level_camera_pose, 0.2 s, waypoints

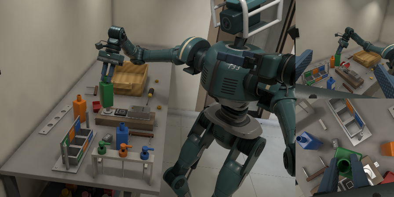R -163 467 1034, -19 91 -38, -89 0 45, 21. L 237 194 617, -64 7 76, 76 14 63, 110. Base. Camera 748, 3 47 88, 100 -6 0
R459617508481591462411500545021 L559549404436507576576514563110 B500500500

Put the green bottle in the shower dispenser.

R459617507480591463412500547000
